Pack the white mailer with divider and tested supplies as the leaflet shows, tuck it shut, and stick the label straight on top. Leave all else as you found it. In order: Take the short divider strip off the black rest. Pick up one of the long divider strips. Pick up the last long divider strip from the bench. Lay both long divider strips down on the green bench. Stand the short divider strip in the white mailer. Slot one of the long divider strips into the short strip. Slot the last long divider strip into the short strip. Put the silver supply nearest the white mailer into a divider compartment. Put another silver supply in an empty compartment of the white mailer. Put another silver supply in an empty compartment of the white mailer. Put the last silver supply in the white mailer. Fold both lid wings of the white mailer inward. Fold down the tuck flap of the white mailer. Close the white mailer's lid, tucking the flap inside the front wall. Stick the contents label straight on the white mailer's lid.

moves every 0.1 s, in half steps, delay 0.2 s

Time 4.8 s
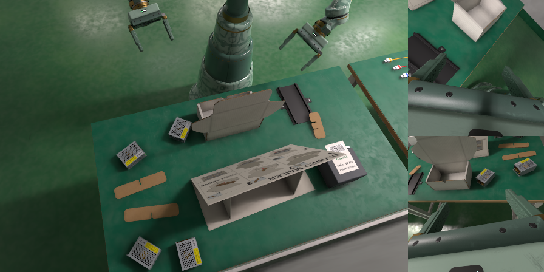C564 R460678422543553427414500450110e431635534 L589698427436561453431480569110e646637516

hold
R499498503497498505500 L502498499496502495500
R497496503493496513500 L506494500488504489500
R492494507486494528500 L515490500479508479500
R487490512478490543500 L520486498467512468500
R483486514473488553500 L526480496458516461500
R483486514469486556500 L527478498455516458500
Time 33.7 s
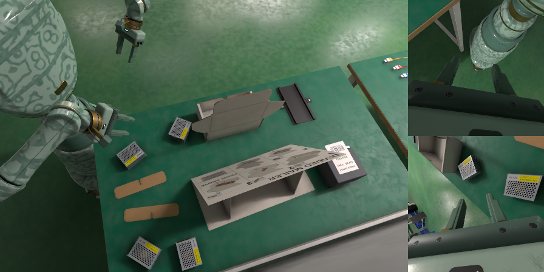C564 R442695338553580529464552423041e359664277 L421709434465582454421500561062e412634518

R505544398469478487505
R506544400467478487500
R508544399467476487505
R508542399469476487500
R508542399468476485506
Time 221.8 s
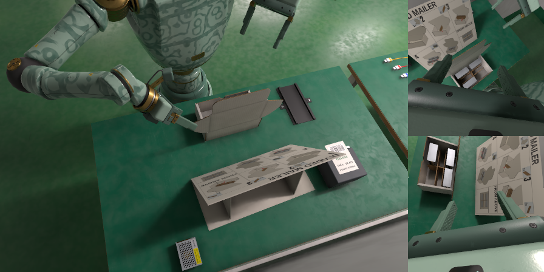C564 R491663336567574503551457425080e386640355 L540633382467571438412500547089e609634451

B519488520
B516489517
B513491514
B509494510
B505496506
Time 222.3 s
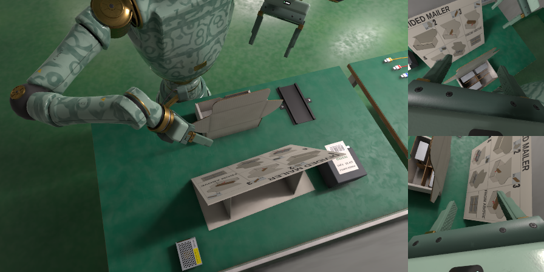C564 R501663324566574508556457429080e396640332 L546633374472571435408500540089e609634448

hold
hold
hold
hold
R499500498500502500500
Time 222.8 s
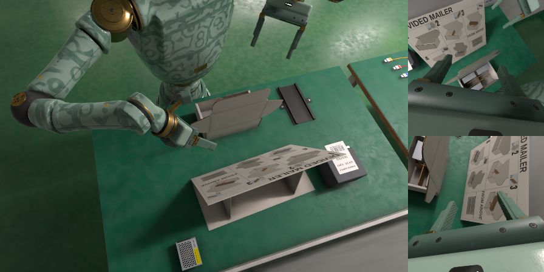C564 R502663322566574509557457430080e397640329 L547633374472571435408500539089e609634448

R493502485502508499500
R486504469506518500504
R476508443511534501500
R466512418513548502500
R459514404515558502500
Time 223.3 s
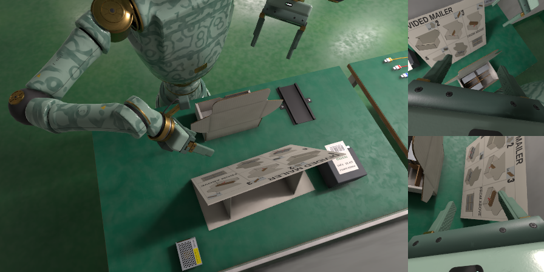C564 R500664317567574504550459423084e396639330 L547633374472571435408500539089e609634448

R456514401517560501500
R455514399517560501500
R455516399517562501500
R456520401518562503500
R462526405518562503500
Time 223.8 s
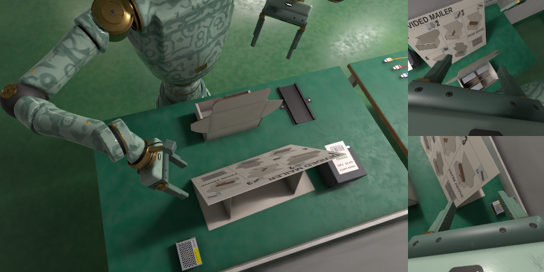C564 R489668291562576481502474404084e391638333 L547633374472571435408500539089e609634448

R478540417517562501500
R495558432515560502500
R514576443516560503500
R525586452518562503500
R530590457518562503500
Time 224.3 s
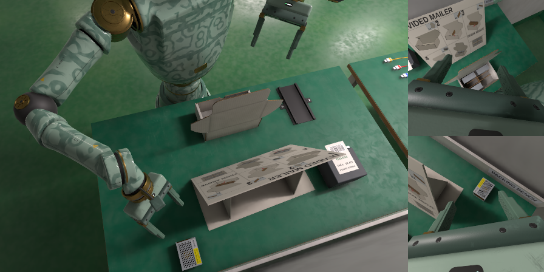C564 R482679269544582463449489415084e397642330 L547633374473571435408500539089e609634448

R529590459516560503500
R530588461515558502500
R527582466515554502500
R522562476511542503500e575514491
R514538485505528503500e550498493
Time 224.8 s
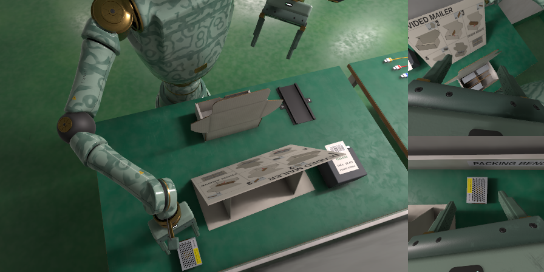C564 R489703256521589459411499454084e419654324 L547633374473571435408500539089e609634448

R508514493502514499500
hold
R501500502
hold
R500502500
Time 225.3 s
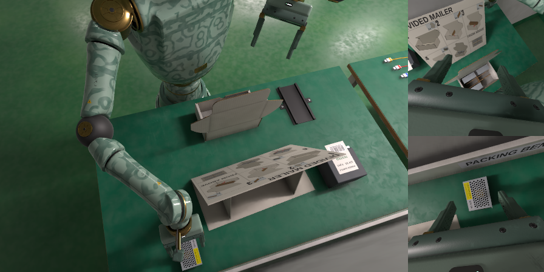C564 R491711253513591460404501471084e431655322 L547633374473571435408500539089e609634448

R500510500
R500520500
R501538497e511506503
R503554495499500503500e520510502
R503556495e525518505
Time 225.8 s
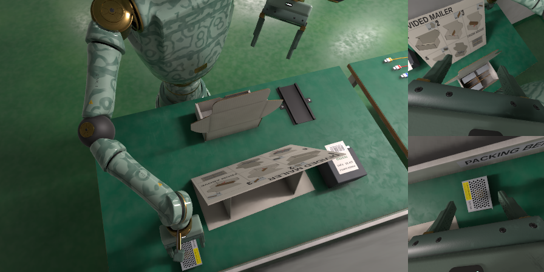C564 R492714253513591460404501471084e431657323 L547633374472571435408500539089e609634448

R502554493
R504546492
R502540493
R502528493
R501518496
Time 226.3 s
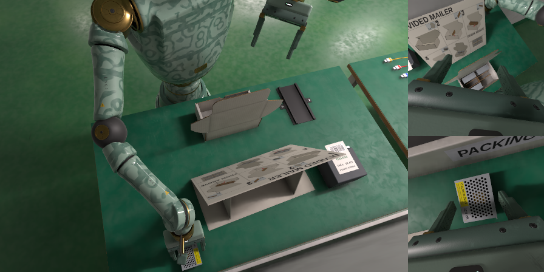C564 R492729251512591460404499471084e438661324 L547633374473571435408500539089e609634448

hold
hold
R498498501500500500468
hold
hold
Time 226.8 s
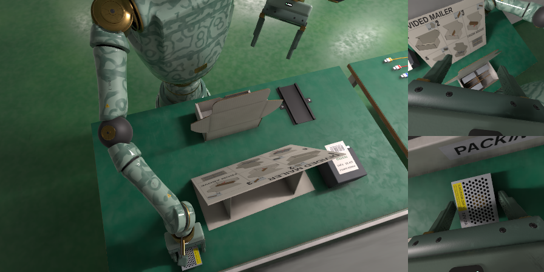C564 R493732250512591459404499471084e442663325 L547633374472571435408500539089e609634448

hold
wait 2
R501486502
R499468504
R491444511
R481428521
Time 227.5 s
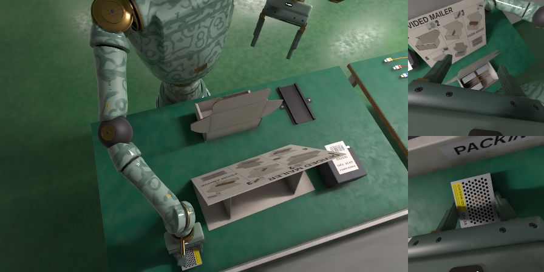C564 R493731250512591459404499471065e441662325 L547633373472571435408500539089e609634448

R462426533
R445436547
R434454565
R432468578
R437476587
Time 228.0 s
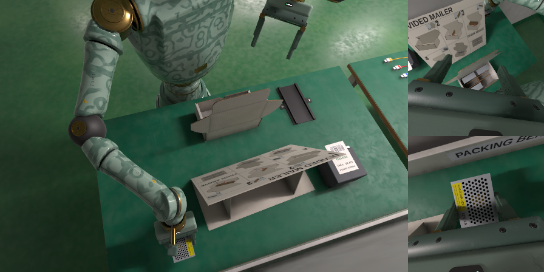C564 R483714259512590459404499471065e417654324 L547633373472571435408500539089e609634448

R447482586
R461490569500500500500
R475494546
R488498523
hold
